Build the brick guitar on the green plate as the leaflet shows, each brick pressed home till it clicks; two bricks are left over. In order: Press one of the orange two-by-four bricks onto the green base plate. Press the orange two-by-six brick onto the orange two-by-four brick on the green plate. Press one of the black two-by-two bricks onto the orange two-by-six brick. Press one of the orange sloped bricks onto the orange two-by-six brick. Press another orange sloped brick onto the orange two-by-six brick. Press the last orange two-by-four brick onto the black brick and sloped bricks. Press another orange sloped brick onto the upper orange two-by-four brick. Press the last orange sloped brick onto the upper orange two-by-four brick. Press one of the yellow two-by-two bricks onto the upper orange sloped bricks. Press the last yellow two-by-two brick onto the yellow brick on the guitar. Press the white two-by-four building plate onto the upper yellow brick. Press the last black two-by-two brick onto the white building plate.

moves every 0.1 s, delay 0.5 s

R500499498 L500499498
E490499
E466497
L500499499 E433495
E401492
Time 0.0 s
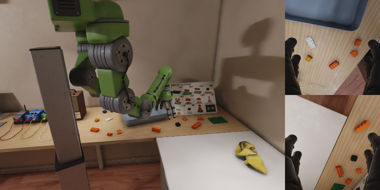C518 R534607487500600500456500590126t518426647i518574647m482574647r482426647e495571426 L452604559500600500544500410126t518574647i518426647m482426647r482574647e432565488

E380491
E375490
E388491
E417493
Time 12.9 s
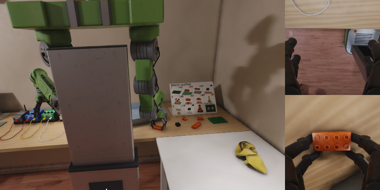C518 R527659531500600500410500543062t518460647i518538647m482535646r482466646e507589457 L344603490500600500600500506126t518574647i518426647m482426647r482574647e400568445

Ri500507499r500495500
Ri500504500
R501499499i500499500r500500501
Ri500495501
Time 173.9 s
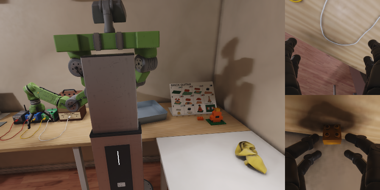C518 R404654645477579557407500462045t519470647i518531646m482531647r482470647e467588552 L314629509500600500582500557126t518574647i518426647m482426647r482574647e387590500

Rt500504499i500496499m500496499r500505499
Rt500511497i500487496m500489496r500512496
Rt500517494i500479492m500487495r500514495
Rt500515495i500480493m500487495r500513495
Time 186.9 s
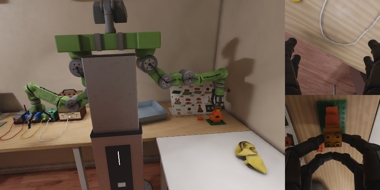C518 R644625548493600499506499400024t518481646i518521646m482504640r482495640e575559526 L314629509500600500582500557126t518574647i518426647m482426647r482574647e386591500

R497501498i499452468
R497502498500499499500i499452469
R498502499i499452469
R499502500i499452468
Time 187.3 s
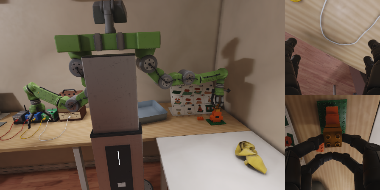C518 R644625548493600499506499400024t518481645i518521646m482504640r482495640e574559526 L314629509500600500582500557126t518574647i518426647m482426647r482574647e386591500

Ri499452468
R500501499i499452468
R499501499i499452468
R499501499
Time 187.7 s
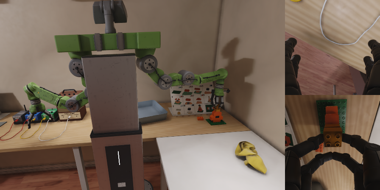C518 R644626548494600499508499400024t519481645i518521646m482504640r482495640e574560526 L314629509500600500582500557126t518574647i518426647m482426647r482574647e386591500

R499502499
R499504499
R499507499
R499509499i499452469
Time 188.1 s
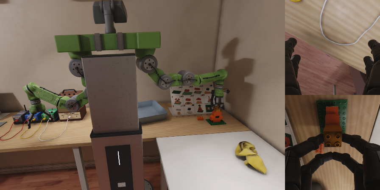C518 R644627548494600499508499400024t519481645i518521646m482504640r482495640e574561526 L314629509500600500582500557126t518574647i518426647m482426647r482574647e386591500

R499510499
R499510499
hold
hold
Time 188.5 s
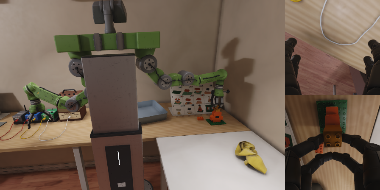C518 R644627548495600499508499400024t519481645i518521646m482504640r482495640e574561526 L314629509500600500582500557126t518574647i518426647m482426647r482574647e386591500

R499506499
R499502499
R500500499
R499498499
R499496499
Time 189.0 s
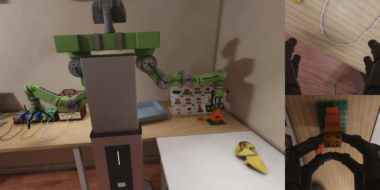C518 R644627548496600499508500400024t519481645i518521645m482504640r482495640e574562526 L314629509500600500582500557126t518574647i518426647m482426647r482574647e386591500

R499495499
hold
hold
hold
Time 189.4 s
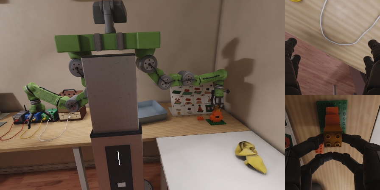C518 R644627548495600499508499400024t519481645i518521646m482504640r482495640e574561526 L314629509500600500582500557126t518574647i518426647m482426647r482574647e386591500

hold
hold
hold
R498499499
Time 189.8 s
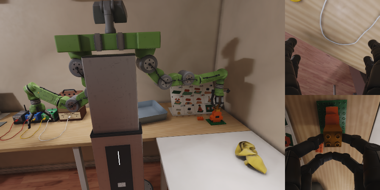C518 R644626548494600499508499400024t519481645i518521646m482504640r482495640e574560526 L314629509500600500582500557126t518574647i518426647m482426647r482574647e386591500

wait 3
R498499499500498501500
R497500498499497501500
R498501498
R499501499500499500500
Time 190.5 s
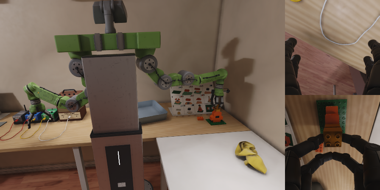C518 R643626548494600499508499400024t519481645i518521646m482504640r482495640e574561526 L314629509500600500582500557126t518574647i518426647m482426647r482574647e386591500

R499501499
R499501499
R499502499
R499503499
R499505499
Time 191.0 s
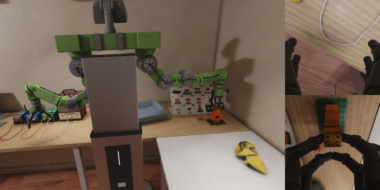C518 R643626548493600498510499401024t519481645i518521646m482504640r482495640e574560526 L314629509500600500582500557126t518574647i518426647m482426647r482574647e386591500

R499507499
R499509499
R499510499
hold
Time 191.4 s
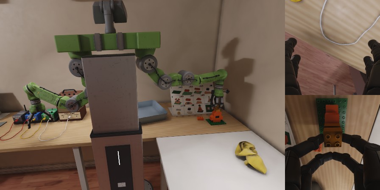C518 R643627548493600498511499401024t519481645i518521646m482504640r482495640e574561526 L314629509500600500582500557126t518574647i518426647m482426647r482574647e386591500

hold
R499506499
R499502499
R499500499
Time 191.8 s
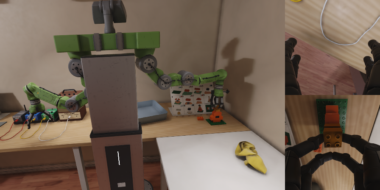C518 R643627548494600498511499401024t519481645i518521646m482504640r482495640e573561526 L314629509500600500582500557126t518574647i518426647m482426647r482574647e386591500

R499498499
R499496499
R499495499
hold
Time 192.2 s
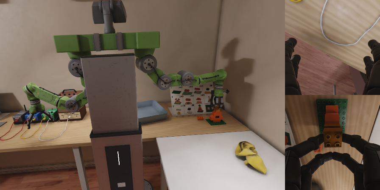C518 R643627548495600498511499401024t519481645i518521646m482504640r482495640e573562526 L314629509500600500582500557126t518574647i518426647m482426647r482574647e386591500

hold
hold
R500500500
hold
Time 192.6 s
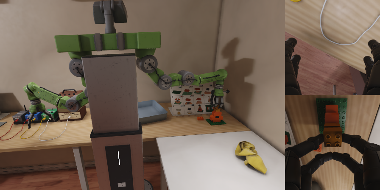C518 R643626547493600498511499401024t519481645i518521646m482504640r482495640e573561526 L315629509500600500582500557126t518574647i518426647m482426647r482574647e386591500

R500501500
R499501500
R499501500
R499501499
R499502499
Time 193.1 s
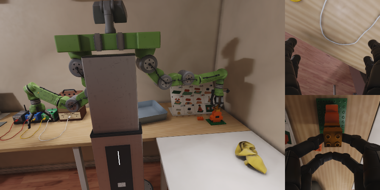C518 R643626548493600498511499401024t519481645i518521646m482504640r482495640e574560526 L314629509500600500582500557126t518574647i518426647m482426647r482574647e386591500

R499503499
R499504499
R499507499
R499508499
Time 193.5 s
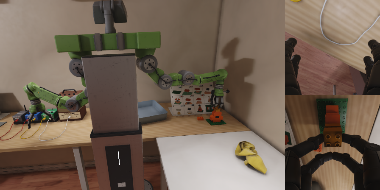C518 R643627548493600498511499401024t519481645i518521646m482504640r482495640e574560526 L314629509500600500582500557126t518574647i518426647m482426647r482574647e386591500

R499509499
hold
hold
R499503499
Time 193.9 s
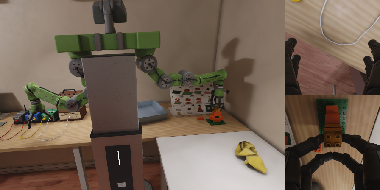C518 R643627548494600498511499401024t519481645i518521646m482504640r482495640e574561526 L314629509500600500582500557126t518574647i518426647m482426647r482574647e386591500

R499499499
R499498499
R499497499
R499497499
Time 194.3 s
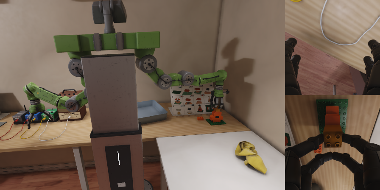C518 R643628548494600498511499401024t519481645i518521646m482504640r482495640e574561526 L314629509500600500582500557126t518574647i518426647m482426647r482574647e386591500

hold
hold
hold
hold
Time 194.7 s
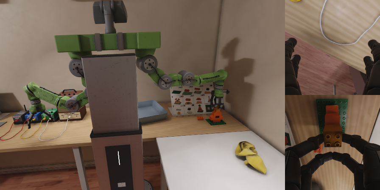C518 R643628548493600498511499401024t519481645i518521646m482504640r482495640e574561526 L314629509500600500582500557126t518574647i518426647m482426647r482574647e386591500

hold
Rt499526488i500461479m500477486r500523486
R499500499t500509497i500485495m500492496r500508496
Rt500499500i500500501m500500501r500500501
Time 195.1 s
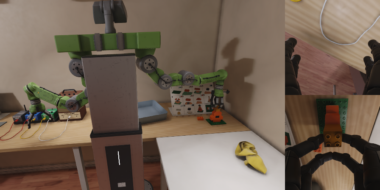C518 R643628548493600498511499401024t519481645i518521646m482504640r482495640e574561526 L314629509500600500582500557126t518574647i518426647m482426647r482574647e386591500

Ri500501500m500501500r500499500
Rt500499500i500501500m500501500r500499500
Rt500499499i500502499m500501499r500499499
Rt500495500i500505500m500508501r500492501
Rt500489500i500510500m500518504r500482503
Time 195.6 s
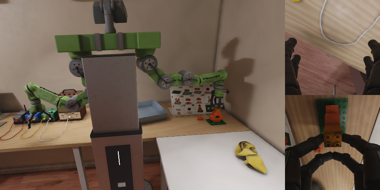C518 R643628548493600498511499401026t519480646i518522646m482505641r482494641e574561526 L314629509500600500582500557126t518574647i518426647m482426647r482574647e386591500

Rt500491501i500508500m500520505r500481504
Rt500496501i500503500m500516504r500485504
Rm500509502r500491502
Rt500495502i500505502m500511503r500489503
Rt499480504i500519504m500522504r500478504
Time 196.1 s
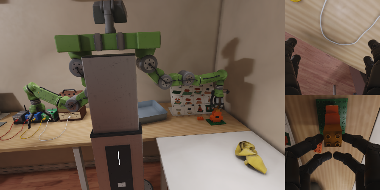C518 R643628548493600498511499401035t519475646i518526646m482510641r482489642e574561526 L314629509500600500582500557126t518574647i518426647m482426647r482574647e386591500

Rt499467502i500534502m500536502r500465502
Rt500468499i500536498m500537498r500463498
Rt500476496i500526496m500526496r500473496
Rt500487497i500513497m500513497r500486497
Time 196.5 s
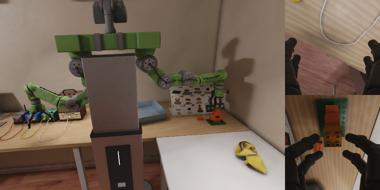C518 R643628548493600498511499401046t519469647i518531646m482529646r482471646e574561526 L314629509500600500582500557126t518574647i518426647m482426647r482574647e386591500

hold
hold
hold
R498485500
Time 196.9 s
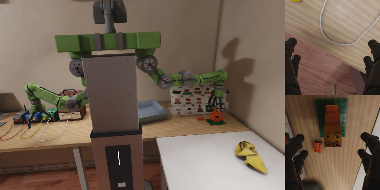C518 R643628548493600498511499401115t518435649i518566649m482566649r482435649e574561526 L314629509500600500582500557126t518574647i518426647m482426647r482574647e386591500

R493473502500502500500t500504500i500497500m500497500r500503500e495499501 Le500499500
R474472509500507500500t500510500i500491500m500492500r500509500e480510501
R454481516500513500500t500512500i500488500m500489500r500512500
R442489520500518500500t500510500i500489500m500489500r500511500
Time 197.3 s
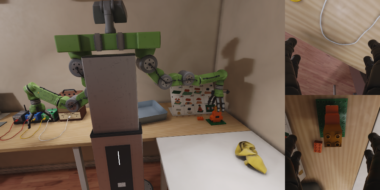C518 R643628548493600498511499401126t518426647i518574647m482574647r482426646e574561526 L314629509500600500582500557126t518574647i518426647m482426647r482574647e386591500

R437497520500523501500t500507500i500489500m500489500r500511500
R437502519500528502500t500505500i500489500m500489500r500511500
R437506518500532502500t500505500i500489500m500489500r500511500e455520495
R438509517499535501500t500506500i500489500m500489500r500511500e453516492
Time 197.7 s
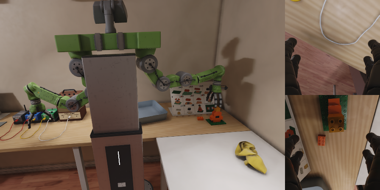C518 R639620550494600499507499400124t518430647i518570647m482570647r482429647e570562526 L315629509500600500582500557126t518574647i518426647m482426647r482574647e387591500

R437510517499537501500t500507499i500489496m500489497r500511496e455516490
R436509517500537502500t500508499i500489492m500489493r500512492e457515488
R436509517500537502500t500508500i500488487m500488488r500512487e460515487
R437509517500537501500t500509497i500489487m500489486r500511487e464516486 Le499499500
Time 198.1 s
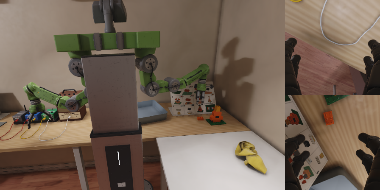C518 R611618560495600502468500405096t518442647i518554647m482555647r482446647e550572526 L314629509500600500582500557126t518574647i518426647m482426647r482574647e387591500

R437510517500537501500t500509493i500496493m500496493r500504493
R438510516500537501500t500509490i500497496m500497495r500503496e472513485
R437510516500536502500t500510487
R437509515500534502500t500509495i500495498m500495498r500504498
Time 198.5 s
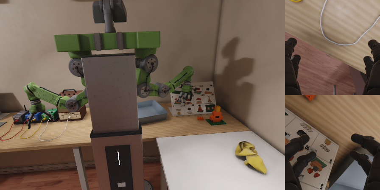C518 R584622568497600504425500434073t518451646i518540642m482540643r482461642e530580522 L314629509500600500582500557126t518574647i518426647m482426647r482574647e387591500

R436509513500532501500t500511501i500485494m500485494r500515494e485508488
R435508511499530501500t500497503i500500499m500500499r500499500
R435507508500526502500t500499496i500504501r500496501e492505491
R435506505500523502500t500497495e494505493
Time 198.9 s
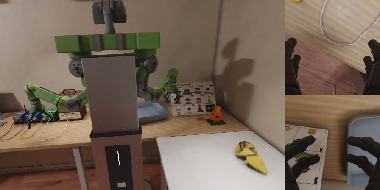C518 R558626576500600505402501483053t518463638i518532632m482532632r482468632e515587516 L314629509500600500582500557126t518574647i518426647m482426647r482574647e387590500

R435505503500520502500m500504501e496503496
R435505501500516502500t500500498e497503499 Le500499500
R435504498500513501500e497501502
R435503495500510501500e496500505
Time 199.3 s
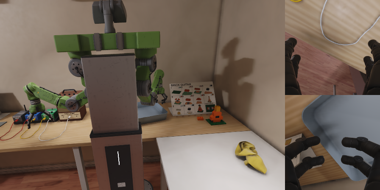C518 R534628581502600504403501523035t518472637i518523628m482523628r482477628e508591510 L314629509500600500582500557126t518574647i518426647m482426647r482574647e387590500

R435502493500507502500e494500508
R436502491499505502500e492499510
R436501490499504502500e488500513
R435501490500503502500
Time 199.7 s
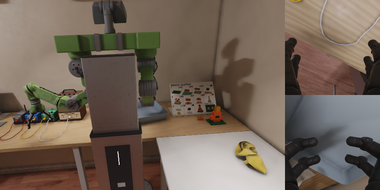C518 R507631584503600503414501550046t518469631i518531631m482531630r482469630e506593509 L314629509500600500582500557126t518574647i518426647m482426647r482574647e387590500

R435501490500503502500
R436501490499503502500
R436502490499503502500
R437507490500503502500
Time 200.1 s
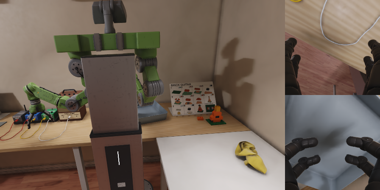C518 R479632582503600502420501560046t518469630i518531631m482531630r482469631e504592512 L314629509500600500582500557126t518574647i518426647m482426647r482574647e387590500

R439513490500502502500
R448526491500502503500
R459537492499501503500e481509505
R472534493
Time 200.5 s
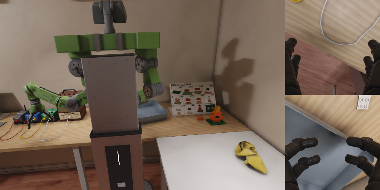C518 R448633578503600501423501564046t518469630i518531631m482531630r482469631e495593520 L314629509500600500582500557126t518574647i518426647m482426647r482574647e387590500

R483524495
R492513497
hold
hold
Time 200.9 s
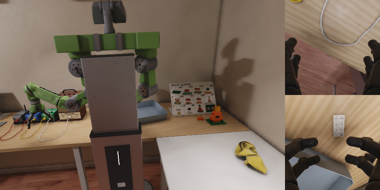C518 R424641575502600500426501567046t518469630i518531631m482531630r482469631e482596526 L314629509500600500582500557126t518574647i518426647m482426647r482574647e387590500

hold
hold
hold
R502500500
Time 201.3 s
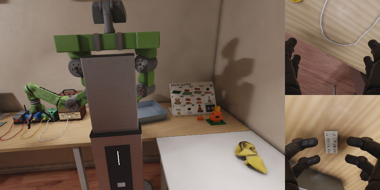C518 R417650574501600500426501567046t518469630i518531631m482531630r482469631e477598527 L314629509500600500582500557126t518574647i518426647m482426647r482574647e387590500

R503500500
hold
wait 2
R505509502
R508518504
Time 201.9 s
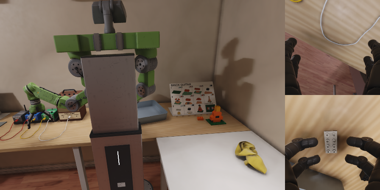C518 R417650574500600500425500567046t518469630i518531631m482531630r482469631e478598527 L314629509500600500582500557126t518574647i518426647m482426647r482574647e387590500

R508523504
R505522502
R503519500
R502515500
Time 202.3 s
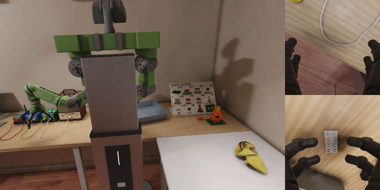C518 R418651574500600500425500567046t518469630i518531631m482531630r482469631e478598527 L314629509500600500582500557126t518574647i518426647m482426647r482574647e387590500

R501509499
hold
R501500499
Rt500504500i500497500m500498500r500503500
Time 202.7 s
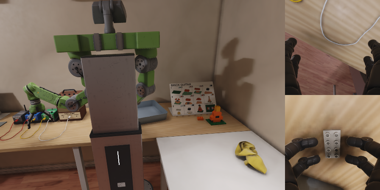C518 R420660576501600500425501567046t518469630i518531631m482531630r482469631e480601527 L314629509500600500582500557126t518574647i518426647m482426647r482574647e387590500

Rt500510500i500492500m500492500r500508500
Rt500511500i500488500m500488500r500512500
Rt500504499i500493498m500493498r500507498
Rt500510495i500483492m500483492r500517492
Rt500516490i500475484m500476484r500525484
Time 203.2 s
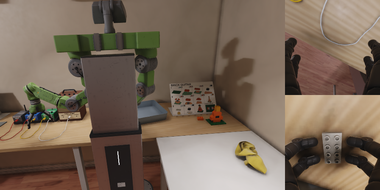C518 R420664576500600500425500567046t518469630i518531630m482531630r482469630e480602527 L314629509500600500582500557126t518574647i518426647m482426647r482574647e387590500

Rt500518490i500475484m500475484r500525484
Rm500475485
Rt500517489i500474484
Rt500517490i500475485r500524486
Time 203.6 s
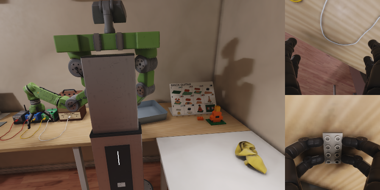C518 R420664576500600500425500567029t518478631i518523630m482523630r482477630e480602527 L314629509500600500582500557126t518574647i518426647m482426647r482574647e387590500

Rt500516490i500476486m500476487r500523487
R501497499t501515491i500477487m500477487r500522488
R501486499r500521488
R503472500i500478487m500478488
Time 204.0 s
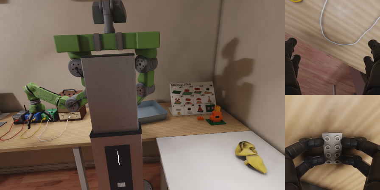C518 R420664576500600500425500567026t518479630i518521629m482521628r482479629e480602527 L314629509500600500582500557126t518574647i518426647m482426647r482574647e387590500

R514459502500501500500
R527452504500503500500
R541455507500504500500i500476487m500477487r500522487
R551462509500506499500
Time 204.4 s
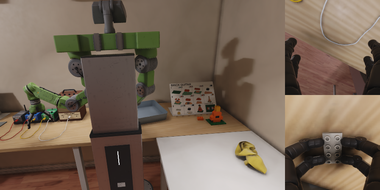C518 R420664576500600500425500567026t518479630i518521629m482521629r482480629e480602527 L314629509500600500582500557126t518574647i518426647m482426647r482574647e387590500

R558473511499508499500
R561482512499511499500
R564491513500513498500e524490488 Le500501500
R565496513500515498500e522491487 Le500502500
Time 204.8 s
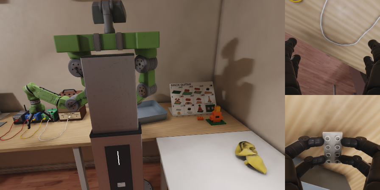C518 R426648577499600501427499568026t520479630i518522629m482521629r482479629e483599526 L314629509500600500582500557126t518574647i518426647m482426647r482574647e387590500

R565499513500516499500
R565500512500515499500
R566500511500514498500
R567500509499514498500
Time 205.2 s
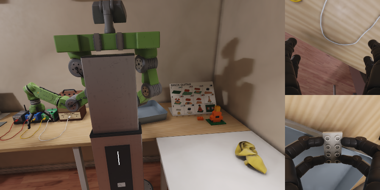C518 R446636580498600501433499574026t520479630i518521629m482521629r482479629e494597522 L314629509500600500582500557126t518574647i518426647m482426647r482574647e387590500

R567498506500513499500
R567497503500511499500
R567496500500509499500
R567496496500508498500
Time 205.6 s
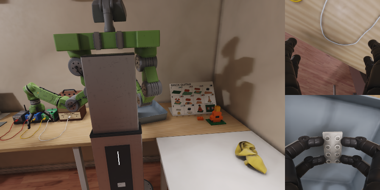C518 R476634586499600501453499588026t520479630i518521629m482521629r482479629e502595517 L314629509500600500582500557126t518574647i518426647m482426647r482574647e387590500

R567495493500507498500t498515491i501477486m501478487r501521488
R567494490500505499500
R565493487500503499500
R565493485t501516490i501476484m501476485r501522486
